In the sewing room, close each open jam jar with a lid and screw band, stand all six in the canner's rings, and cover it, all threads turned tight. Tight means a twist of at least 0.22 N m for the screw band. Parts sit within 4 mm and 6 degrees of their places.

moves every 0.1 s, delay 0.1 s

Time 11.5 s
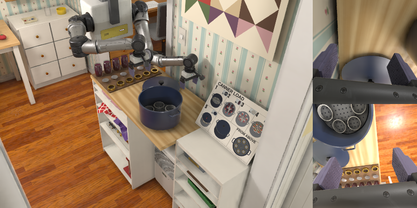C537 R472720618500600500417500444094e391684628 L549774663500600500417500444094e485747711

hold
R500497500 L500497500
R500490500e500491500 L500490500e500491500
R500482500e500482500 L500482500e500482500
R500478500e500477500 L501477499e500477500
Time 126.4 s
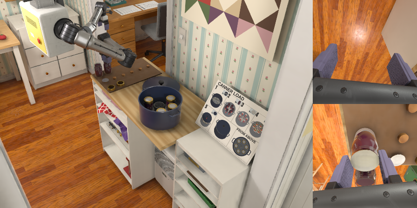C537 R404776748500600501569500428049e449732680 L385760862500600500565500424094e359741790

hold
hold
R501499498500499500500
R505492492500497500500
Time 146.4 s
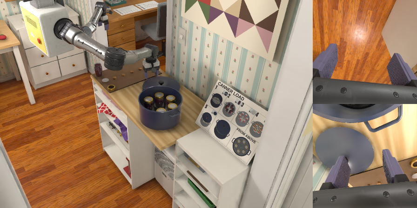C537 R484757669500600500409500460062e442690602 L385760862500600500565500424094e359741790

R464504549500483501500
R461506546500483501503
R458507542501483500500
R455507539501483500500
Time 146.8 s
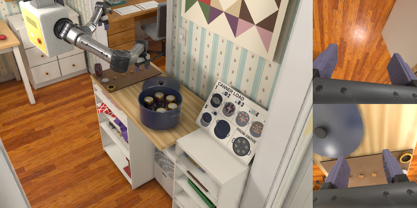C537 R470758687500600500420500440062e447696609 L385760862500600500565500424094e359741790

R451507535500483500500
R449507532500483500500
R447507527500483501500e508520527
R445507524500483501500
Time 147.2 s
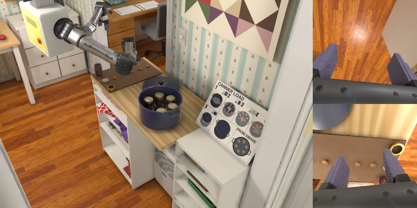C537 R449761702501600500438500422065e451706619 L385760862500600500565500424094e359741790

R444506521500483500500
R442507518500483500500
R442509515500483501500
R444513513500483501500
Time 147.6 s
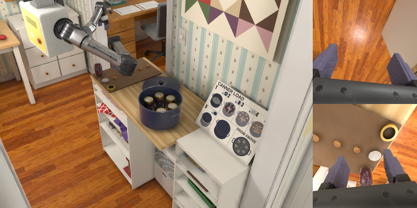C537 R425764711501600500459500409065e453717632 L385760862500600500565500424094e359741790

R450525511500483500500
R459537509500484500500
R474544505500485500500
R488546502500486500500
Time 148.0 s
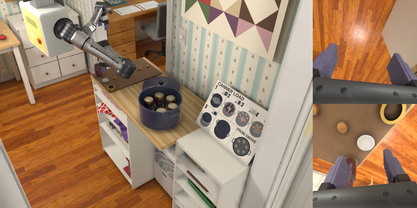C537 R405777715500600500483500401065e450731646 L385760862500600500565500424094e359741790

R496539500500488500500
R499527500500492501500
R500514500500496501500
hold
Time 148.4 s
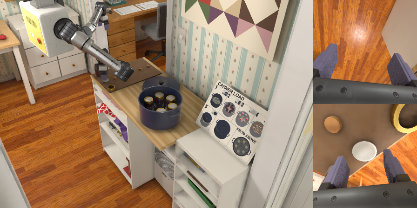C537 R403791716500600500498500400065e446737647 L385760862500600500565500424094e359741790

hold
hold
hold
R500507501
R500514501
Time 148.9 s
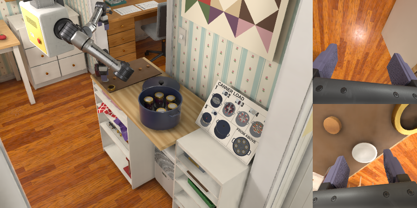C537 R403792716500600500499500400065e446737646 L385760862500600500565500424094e359741790

R499515500
R500512500501500499481
R500507500
R500503500500500500500
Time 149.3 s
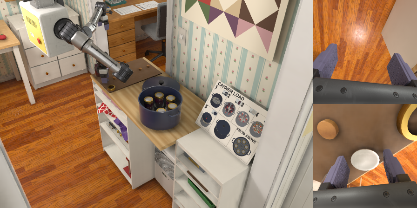C537 R403798716501600500499500400065e444739646 L385760862500600500565500424094e359741790

hold
hold
hold
R500497500500499500500
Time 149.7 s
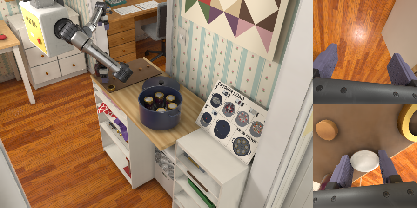C537 R403798716500600500499500400049e444739646 L385760862500600500565500424094e359741790

R500484501500496500495
R499468502500491500500
R497454504500485500500
R494448508500480500500
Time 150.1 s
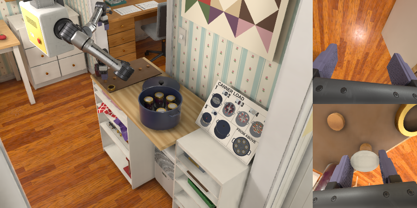C537 R403789716500600501508501400049e446736647 L385760862500600500565500424094e359741790

R487454518499478500500
R481465527499478500500
R475480535500480500500
R474493537500482500500
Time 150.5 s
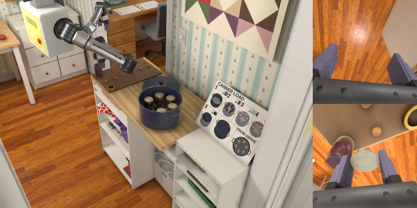C537 R397771725500600500539500408049e451732661 L385760862500600500565500424094e359741790

R478500531500486500500
R484501522500490500500
R492501510500495500500
R498501503
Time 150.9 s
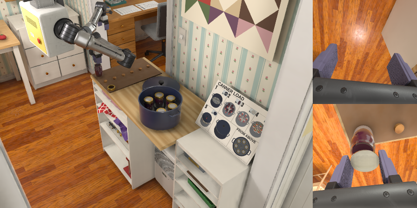C537 R389770737501600500556500417049e448734681 L385760862500600500565500424094e359741790

hold
hold
R500509500
R500516501500500501500
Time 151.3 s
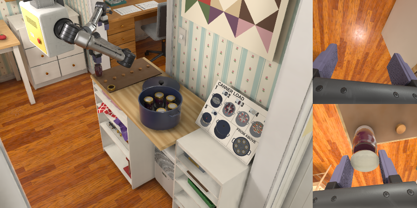C537 R389772738501600500556500417049e447734681 L385760862500600500565500424094e359741790

R500515500
R500508500500500500515
R500504500
hold
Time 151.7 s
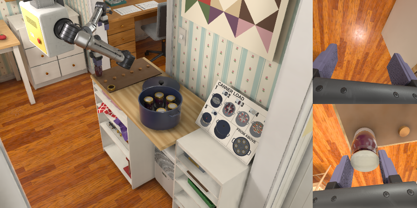C537 R389776738500600500556500417051e447736680 L385760862500600500565500424094e359741790

R500500500
R501498499500499500500
R506491492500495500500
R512485482500490500500
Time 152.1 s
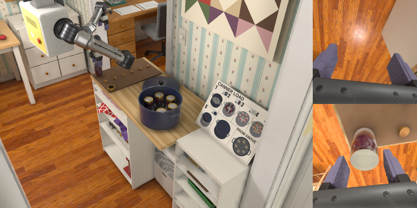C537 R389776737500600500557500418064e447735680 L385760862500600500565500424094e359741790

R521489467500485500500
R528500457500480500500
R530511453500478500500
R529520455500478500500
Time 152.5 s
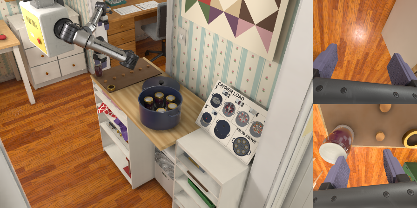C537 R398773722500600500576500434064e454727666 L385760862500600500565500424094e359741790

R527527458500478500500
R526530460500478500500
R524530463499479500500
R521527468499481500500
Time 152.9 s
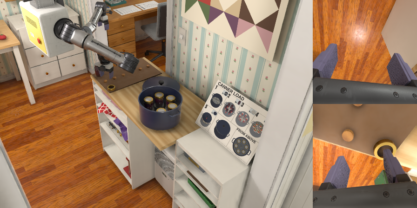C537 R410785704500600500593500462064e455719641 L385760862500600500565500424094e359741790

R516521475500486500500
R511515482500490500500
R506508491
hold
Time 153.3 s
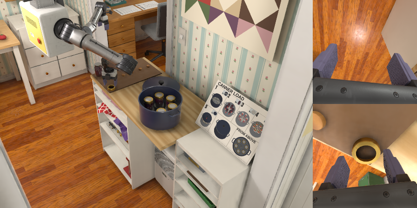C537 R416793694500600500598500481064e453714630 L385760862500600500565500424094e359741790

hold
R500500500500500500500
R500500500
R500501500
R500509502
R500517502500500499500
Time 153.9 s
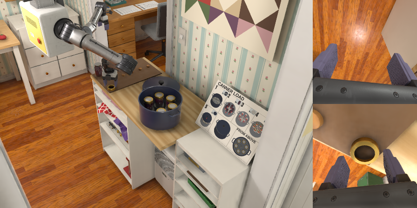C537 R416794694500600500598500481064e453715629 L385760862500600500565500424094e359741790

R500518501
R500515500501500500460
R500508500500500500460
R500503500500500500460
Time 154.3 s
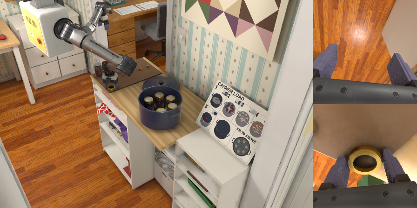C537 R416801694500600500598500481064e452718631 L385760862500600500565500424094e359741790

R500500501
R500500500500500500460
R500500500500500500490
R499498502500499500490
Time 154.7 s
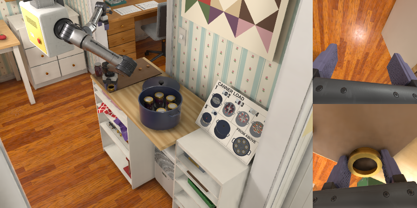C537 R416801695500600500598500481057e452718631 L385760862500600500565500424094e359741790

R495487508500495500490
R490476516500490500500
R483468526500485500500
R477464535500482500500
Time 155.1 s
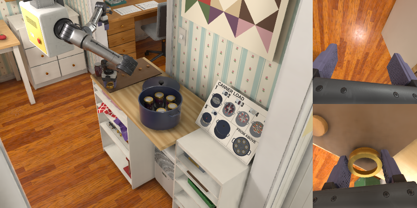C537 R414796698500600500599500489057e453718634 L385760862500600500565500424094e359741790

R474464539500481500500e511501554
R474466540500481500500
R473468541500481500500
R472472542500481500500
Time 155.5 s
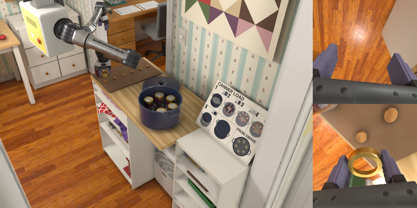C537 R404781714500600501599500516057e458718655 L385760862500600500565500424094e359741790

R472480541500482500500
R474487539500484500500
R479493531500488500500
R485496522500491500500
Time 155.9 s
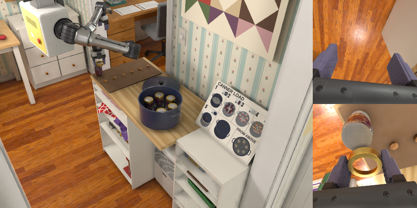C537 R392771732500600500591499542057e457718682 L385760862500600500565500424094e359741790

R493498511
hold
R500500500
hold
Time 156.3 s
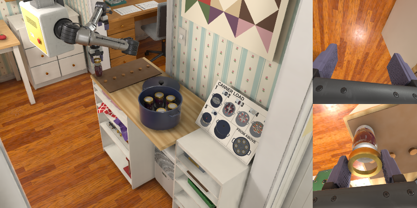C537 R388770738501600500587499549057e454718690 L385760862500600500565500424094e359741790

R500501500
R500506500
R500512500499500501500
R500515501
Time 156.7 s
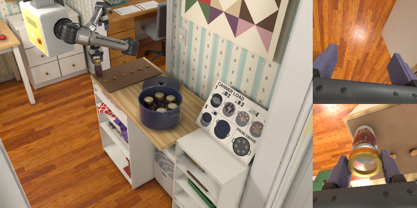C537 R388773738500600500587500549057e454719690 L385760862500600500565500424094e359741790

R500515500
R500512500
R500509500
R500505500
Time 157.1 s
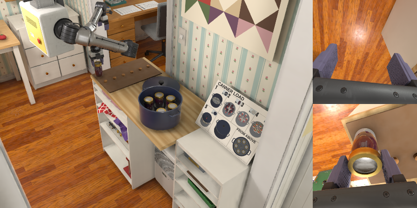C537 R388778738500600500587501549057e453721689 L385760862500600500565500424094e359741790

hold
hold
R500504500500523500500
R501504499500546500500
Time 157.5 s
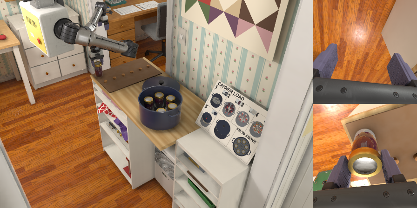C537 R388778738500600500589500546057e453721689 L385760862500600500565500424094e359741790

R501504499500556500500
R501504499500557500500e489527483
R501504499500557501500e487527482
R500504499500557500500e486526483
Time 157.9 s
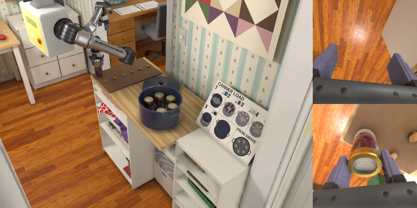C537 R388778738500600500594500467057e450730684 L385760862500600500565500424094e359741790

R500504499500557500500e485525485
R500504499500557501500e484525485
R500504499500557501500e488517489
R500504499500556500500e493509493
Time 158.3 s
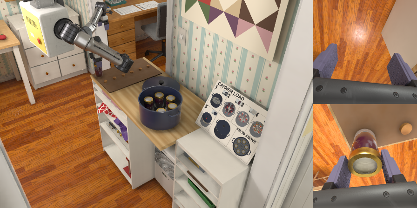C537 R389778738500600500529500404057e443742677 L385760862500600500565500424094e359741790

R500504499500556500500e497505496
R500504499500557500500e499502498
R500504499500557500500e500500499
R500504499500557500500e498502498
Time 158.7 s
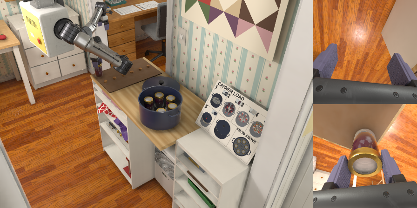C537 R389778737499600500449500414057e442743676 L385760862500600500565500424094e359741790

R500504499499557500500e497503498
R500504499499557500500e499501499
R500504500499557500500e500500500
R500504500499557500500e501499501
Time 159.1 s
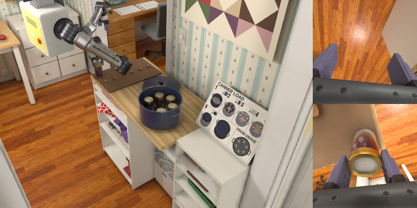C537 R388778737500600500405500470057e442743676 L385760862500600500565500424094e359741790

R499504500500557500500e500500500
R499504500500557500500e499502499
R500504500499557500500e499501499
R500504500499557500500e500500499
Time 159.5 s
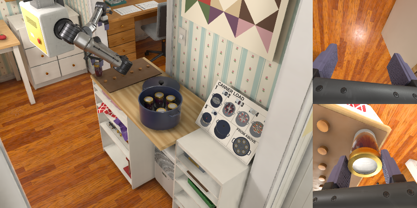C537 R388779737500600500414500551057e442743676 L385761862500600500565500424094e359741790

R500504500500557500500e498502498
R500504500500557500500e498503498
R500504500499557501500e499501499
R500504500500557501500e494508495
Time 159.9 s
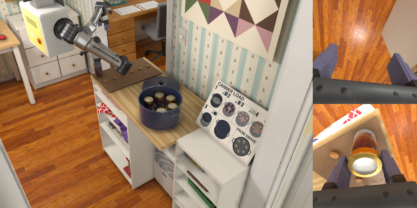C537 R388779737500600500480500598057e441743676 L385760862500600500565500424094e359741790

R500504500500557500500e486517490
R500504500499553500510e481521489
R501504499499534500507
hold
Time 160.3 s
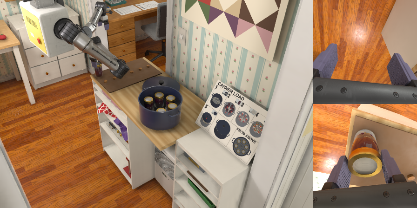C537 R388779738500600500554500584057e436749674 L385760862500600500565500424094e359741790

hold
R500498500
R500489501500493500500
R501482501500483500504
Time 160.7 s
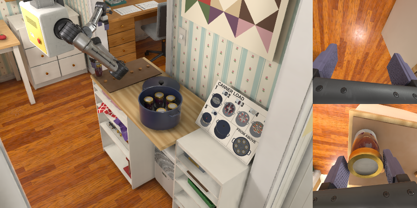C537 R388778737500600500555500584064e436749673 L385760862500600500565500424094e359741790

R501486500500468500500
R501495500500456500500
R500500500500450501500
R500500500500449501500e517477510
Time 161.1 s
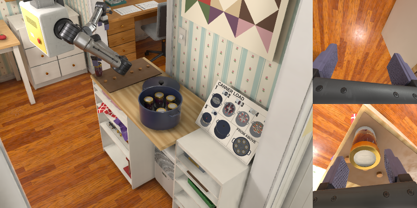C537 R388774738500600500509500600068e440744677 L385760862500600500565500424094e359741790

R500500500501450500500
R500500500501450500500
R500500500500449500500
R500499500500449500500
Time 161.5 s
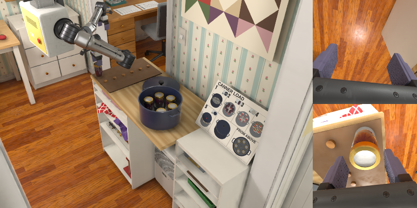C537 R388775737500600500438500578068e447735681 L385760862500600500565500424094e359741790

R500499500500449500500e511477512
R500500500500449501500
R500500501500449501500
R500500500500450500500
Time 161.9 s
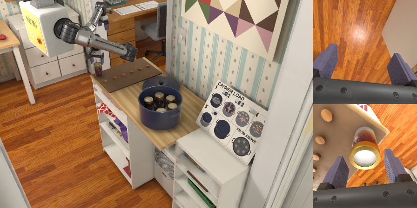C537 R388774738499600500400499504068e452724687 L385760862500600500565500424094e359741790

R500500500500450500500
R500500500500453500500e506479512
R500500500500470500500
hold
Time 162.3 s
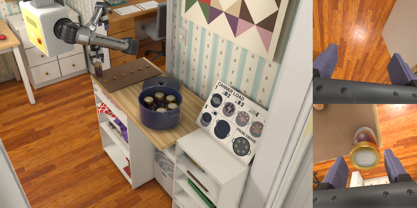C537 R388774738500600500415500447068e454717690 L385760862500600500565500424094e359741790

hold
hold
R501508500500500500500
R500516500500500500460
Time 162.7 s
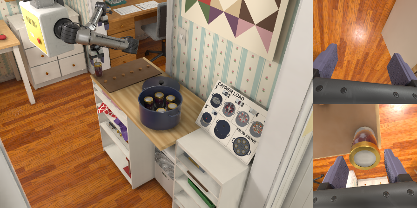C537 R388775738500600500417500444068e455716691 L385760862500600500565500424094e359741790

R500513499500500500460
R499504500501500500460
hold
R500500500500500500500
